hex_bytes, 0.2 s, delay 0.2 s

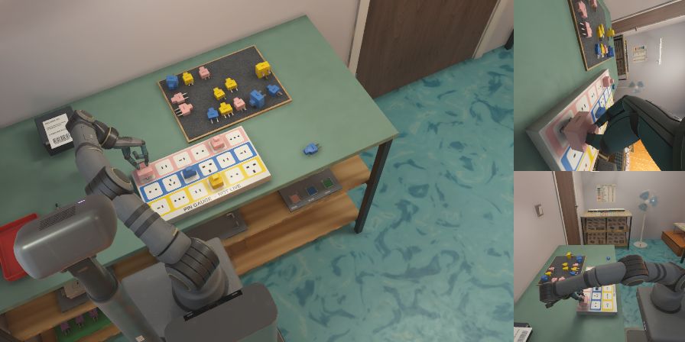R -377 1327 836, 27 83 -49, 89 -3 45, 3, tips 13 26 104, 13 50 106, 5 34 54. Base. Camera 1415, -2 85 52, 100 3 0

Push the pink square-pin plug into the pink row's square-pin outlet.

80280280D800800800FFF800800800800800800800800800800800800
